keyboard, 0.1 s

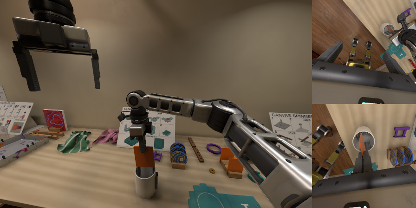R -53 281 373, 8 100 -1, 13 0 99, 2. L -211 15 255, 0 100 0, 90 0 43, 110. Base. Camera 489, 0 24 97, 100 0 0

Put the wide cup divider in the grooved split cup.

R> f3 x2
